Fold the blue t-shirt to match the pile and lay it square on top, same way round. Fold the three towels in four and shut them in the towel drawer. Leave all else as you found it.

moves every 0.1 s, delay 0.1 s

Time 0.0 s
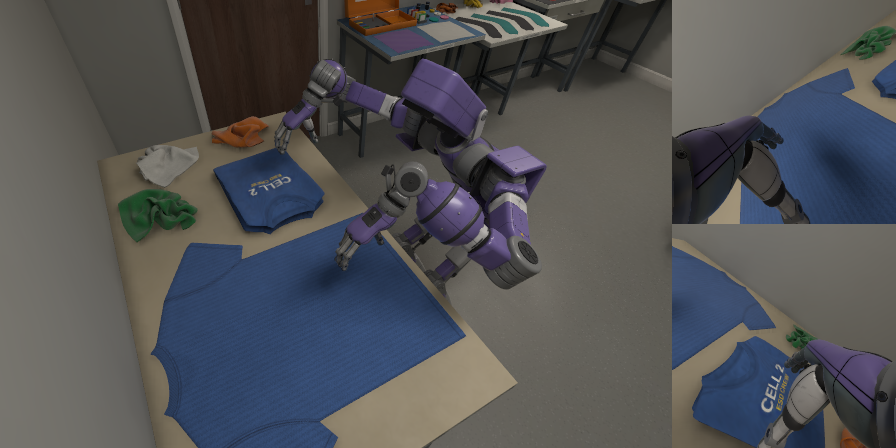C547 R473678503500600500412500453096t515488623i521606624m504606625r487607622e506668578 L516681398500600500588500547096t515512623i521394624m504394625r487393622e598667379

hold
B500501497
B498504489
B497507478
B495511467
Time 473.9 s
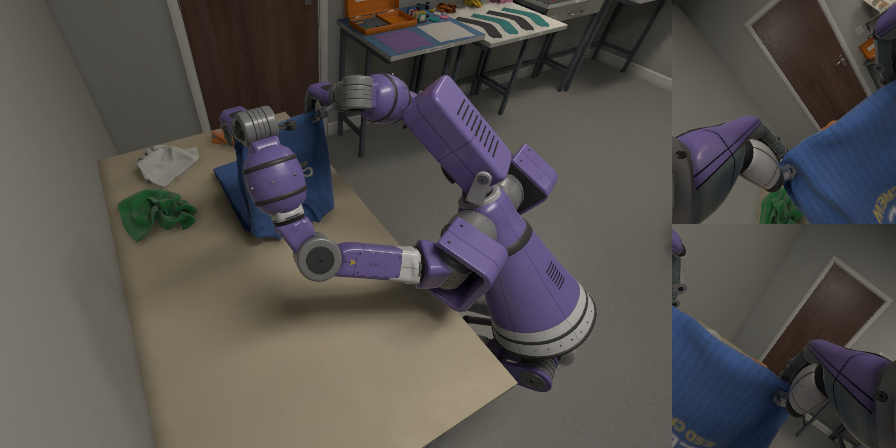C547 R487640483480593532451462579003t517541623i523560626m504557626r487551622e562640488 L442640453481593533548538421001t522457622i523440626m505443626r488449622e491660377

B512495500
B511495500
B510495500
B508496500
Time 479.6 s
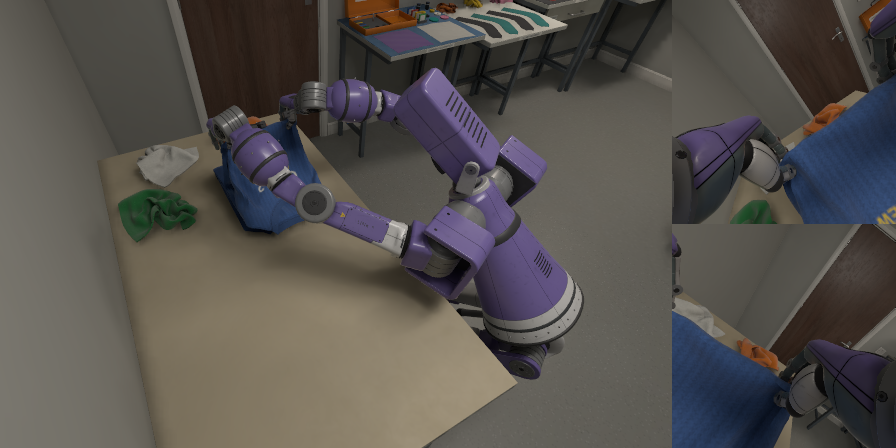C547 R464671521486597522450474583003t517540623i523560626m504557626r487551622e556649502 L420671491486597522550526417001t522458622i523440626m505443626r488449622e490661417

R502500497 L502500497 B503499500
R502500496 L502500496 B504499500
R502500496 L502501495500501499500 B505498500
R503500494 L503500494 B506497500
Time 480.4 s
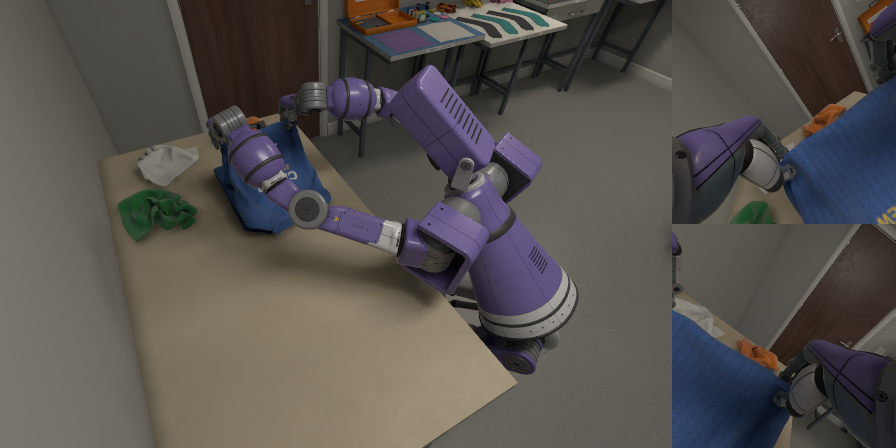C547 R464671521486597522450474583003t517540623i523560626m504557626r487551622e555649507 L420671491487597522549526417001t522458622i523440626m505443626r488449622e485664415

R506500489 L507500489 B511496500
R506500489 L506499489 B512495500
R507500488 L506500488 B513495499
R508500488 L508500487 B513495500
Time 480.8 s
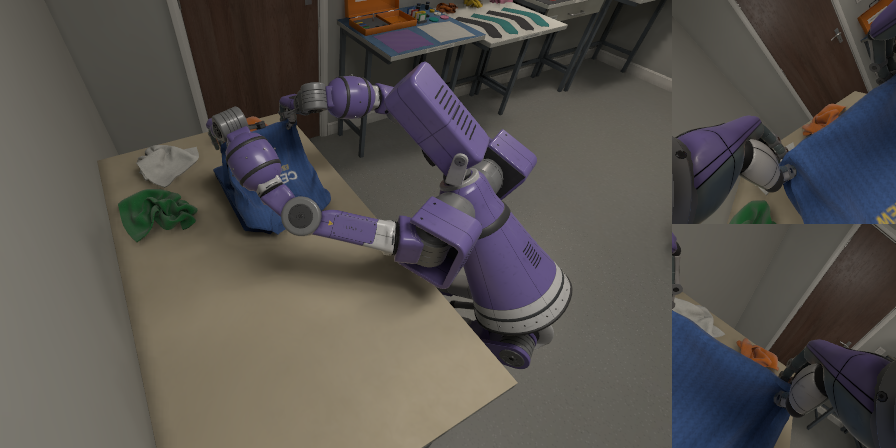C547 R464671521486597522450474583003t517540623i523560626m504557626r487551622e553648513 L420671491487597522549526417001t522458622i523440626m505443626r488449622e481667413

R508500487 L508500486 B514495500
R508500486 L508500485e498503480 B515494500
R507500486 L508500486 B515494499
R508500486 L508500486 B516494499
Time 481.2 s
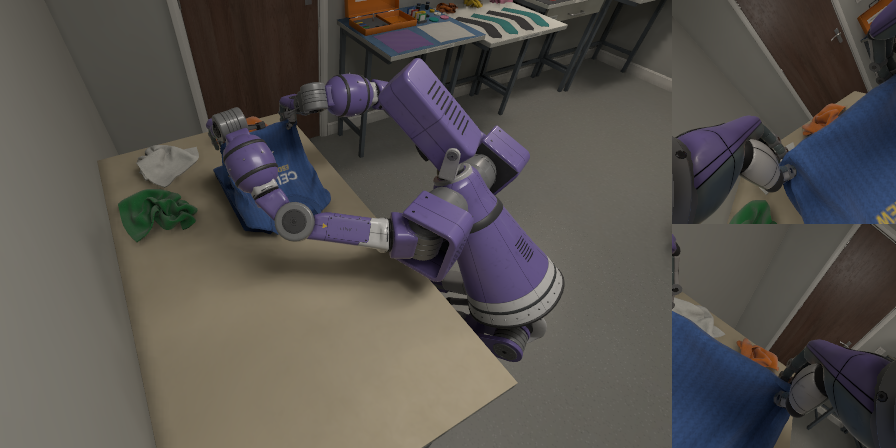C547 R464671521486597522451474583003t517540623i523560626m504557626r487551622e551647519 L420671491487597522549526417001t522458622i523440626m505443626r488449622e477670411

R509499484 L509500485500500500500 B516494499
R509500484 L509500484 B517493500
R509500485 L509501485 B516493500
R509500485 L509500484 B517493500
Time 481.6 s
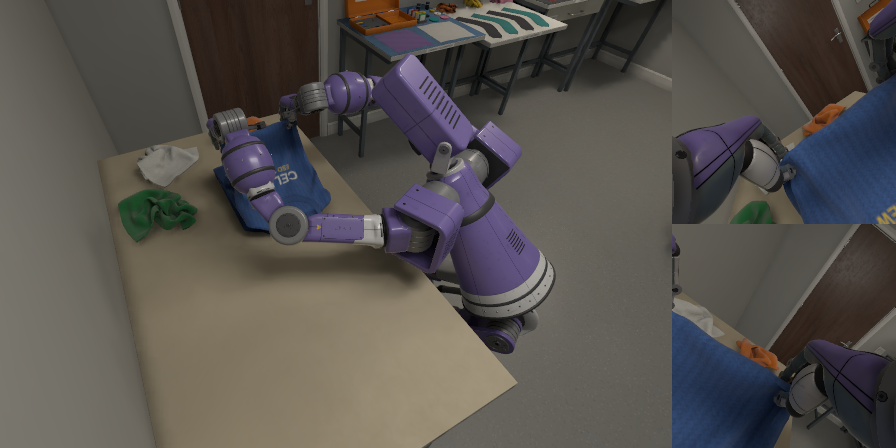C547 R464671521486597522451474583003t517540623i523560626m504557626r487551622e548646525 L420671491486596522549526417001t522458622i523440626m505443626r488449622e473672409

R509500483 L509499483 B517494499
R508500484 L508500484 B517494499
R509500484 L509500485 B517494499
R509499484 L509499484 B517493500
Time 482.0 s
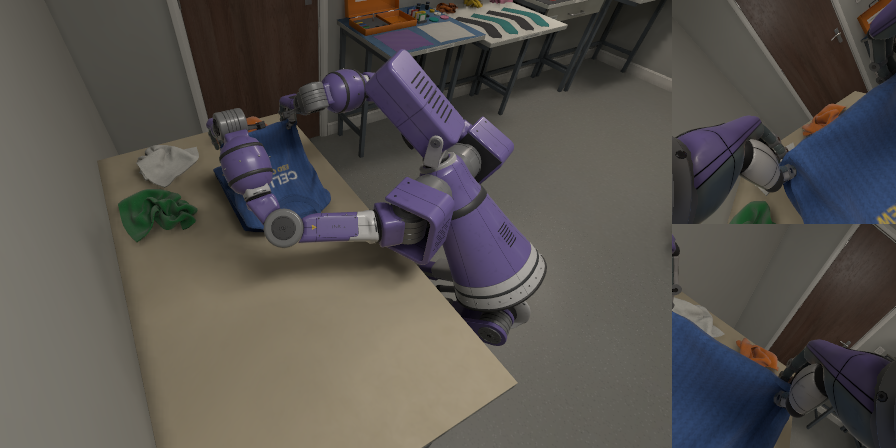C547 R464671521486597522451474583003t517540623i523560626m504557626r487551622e545645531 L420671491486596522549526417001t522458622i523440626m505443626r488449622e470674409

R509500485 L509500485 B516493500
R508500485500499499500 L508500485 B516493500
R509500485 L509500485 B516494499
R508500486 L508500485 B515494499
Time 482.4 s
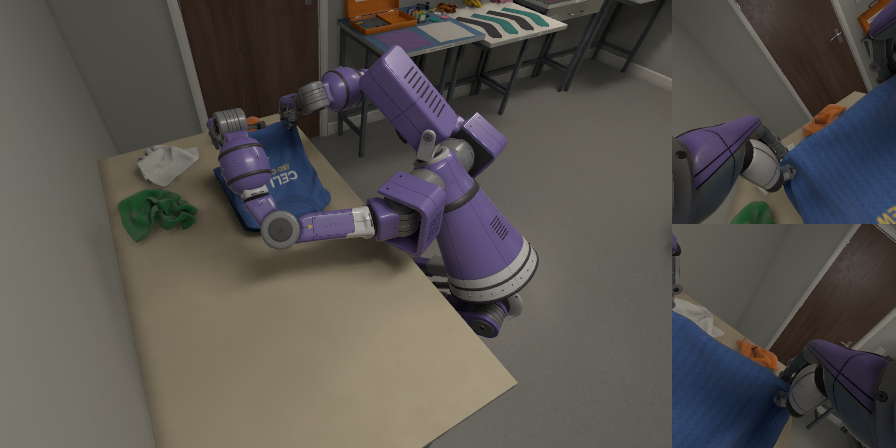C547 R464671521487597522450474583003t517540623i523560626m504557626r487551622e541644536 L420671491486596523549526417001t522458622i523440626m505443626r488449622e467675408

R507500487 L507501486 B514495500
R508499486 L508499486500499499500 B514495500
R507500487 L508500488 B514495500
R506501488 L506500488 B513495499
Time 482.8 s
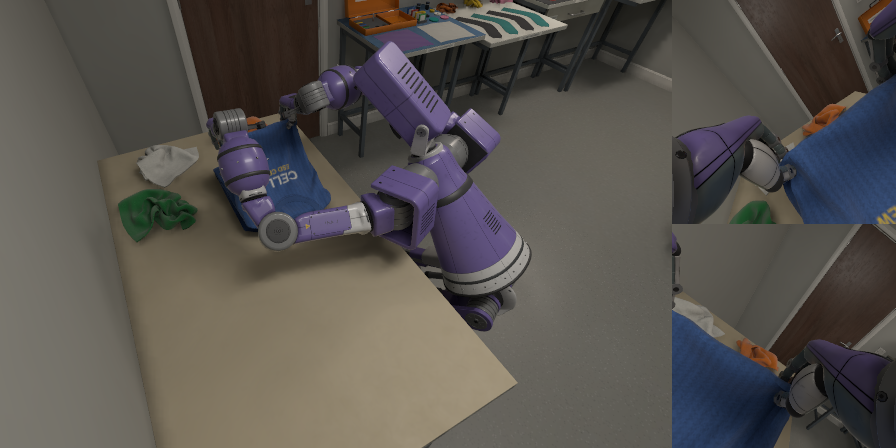C547 R464671521487597522450474583003t517540623i523560626m504557626r487551622e538643540 L420671491487597522550526417001t522458622i523440626m505443626r488449622e466676408

R506500490i496474488 L506500489 B512495500
R507499490 L506499489e505497487 B511496500
R506500490 L506500490 B510496500
R505500492 L505500492 B509496499
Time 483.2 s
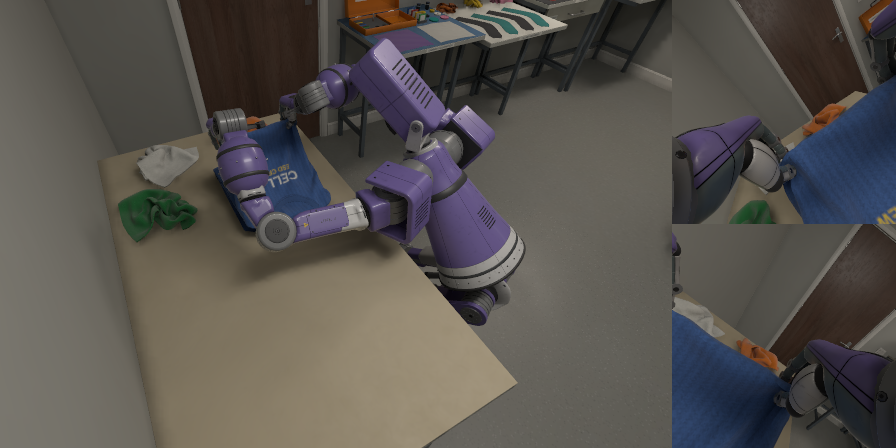C547 R464671521487597522450474583003t517540623i522560626m504557626r487551622e535642544 L420671491487597522550526417001t522458622i523440626m505443626r488449622e465676408

R504500493 L504501493 B508497499
R504500494e498502498 L504500494 B507497500
R503500494e498502498 L503500494 B506498500
R502500495e498502498 L502499495 B505498500
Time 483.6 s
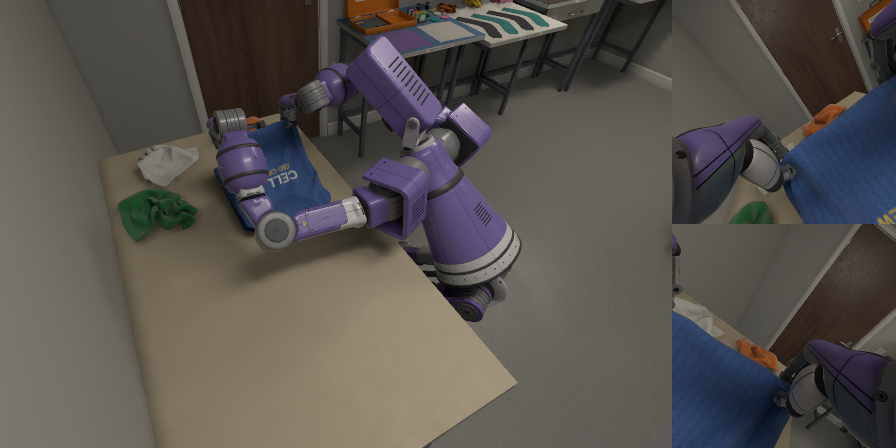C547 R464671522487597522450474583003t517540623i522560626m504557626r487551622e533642546 L420671492487597522550526417001t522458622i523440626m505443626r488449622e464675408

R502499497 L502499497 B503499500
R501500498 B502499500
R501500498 L501500498
hold
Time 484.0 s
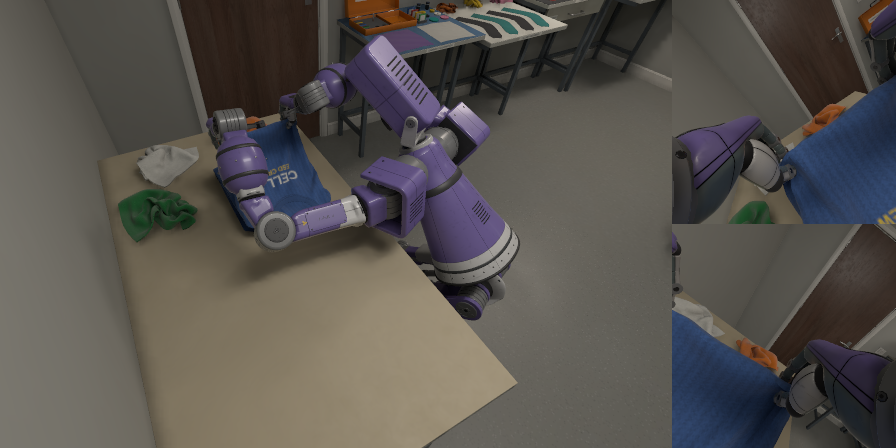C547 R464671522487597522450474583003t517540623i522560626m504557626r487551622e531643547 L420671492487597522550526417001t522458622i523440626m505443626r488449622e464675407

R500500500
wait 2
R500500500
hold
R499501501 L499501501
R498503503499500499500e502497501 L498503503499500500500
R497505505e503496502 L497505505498500499500
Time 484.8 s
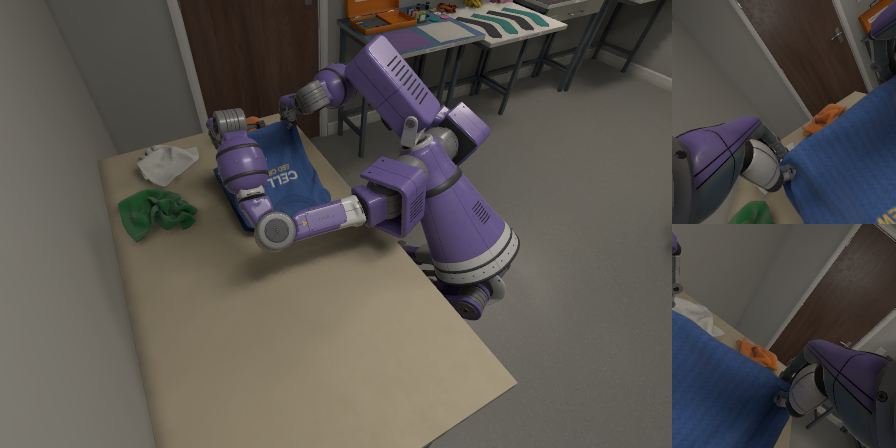C547 R464671522487597522450474583003t517541623i522560626m504557626r487551622e531643547 L420671492487597522550526417001t522458622i523440626m505443626r488449622e464675407

R496506507498500499500e503497503 L496507507498500499500
R495509508497500499500e504496504 L495509508498500498500
R494510509497500499500e505495504 L494510509497500498500
R494510510497500499500e503498504 L494510510497500499500
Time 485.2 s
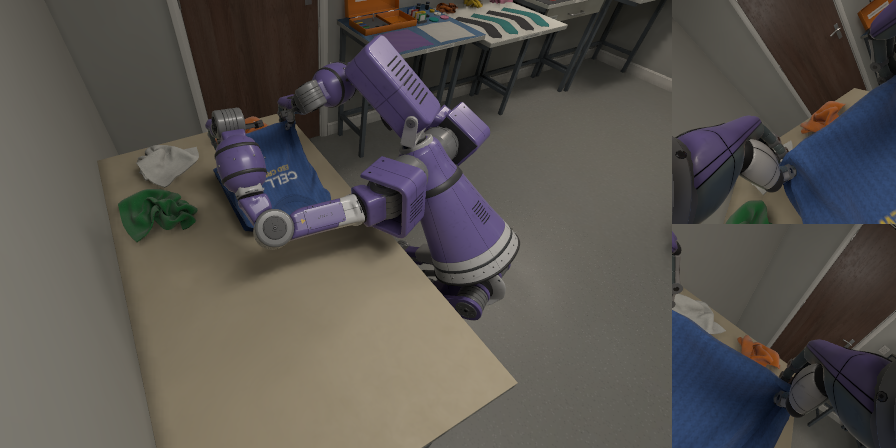C547 R462674524489597520450477583003t517540623i522560626m504557626r487551622e532641548 L418674494489597520550523417001t522458622i523440626m505443626r488449622e463676410

R494511511497500498500 L494511511497500499500
R494511511497500498500 L494512510497500499500
R494512510497500498500 L494512509497500498500
R494512509497500499500 L494512509497500498500
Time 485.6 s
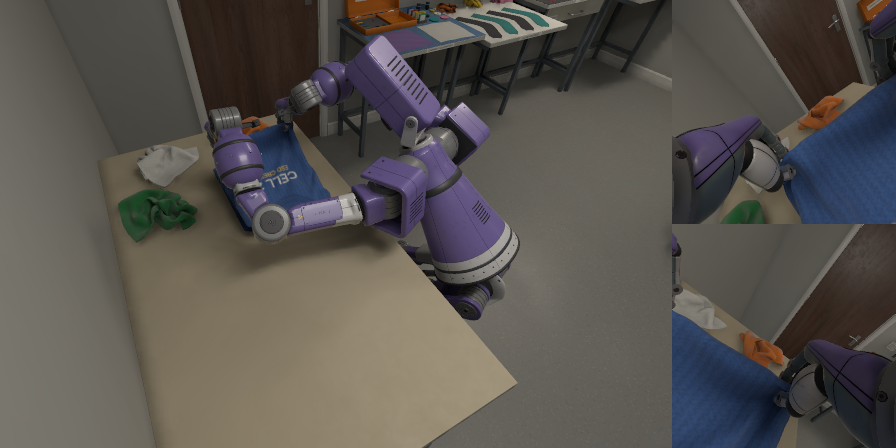C547 R460679528491598516449482584003t517540623i522560626m504557626r487551622e533642550 L416679498491598515551518416001t522458622i523440626m505443625r488449622e461677415

R494512509497500499500 L494511510497500498500
R494511510496500498500 L494511510496500498500
R494511510496500497500 L494511510496500498500
R494512510496500497500 L494512509496500498500
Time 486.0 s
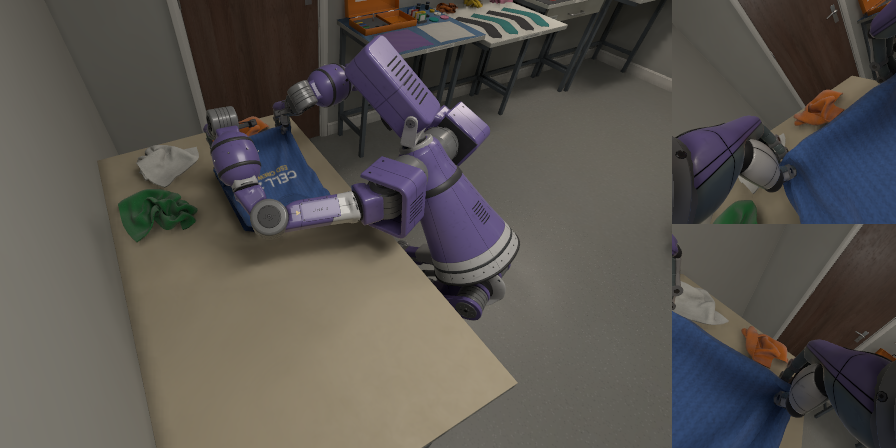C547 R457684532493599511449487585003t517540623i522560626m504557626r487551622e533645552 L414684502494599511551512415001t522458622i523440626m505443625r488449622e459677421

R494512509496500498500 L495513509496499498500
R495513509495500498500 L495513509495500498500
R495513509495500498500 L495512509495500497500
R495512509496500497500i497474488 L494512509496500497500
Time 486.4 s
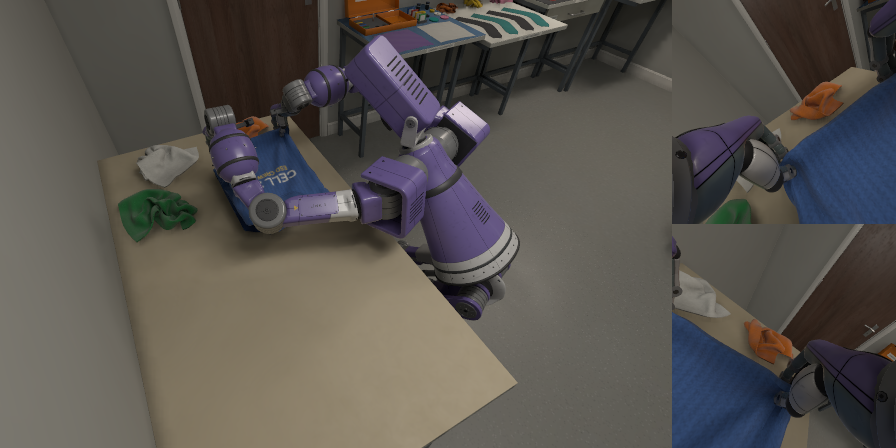C547 R455689535497600505448494585003t517540623i522559626m504557626r487551622e532649554 L412689505497600504552505414001t522458622i523440626m505443625r488449622e458678427

R494513509496500497500 L494513509496500498500
R494512509496500498500 L494513509496500498500
R495513509495500498500 L495512509495500497500
R495513509495500497500 L495513509495500497500
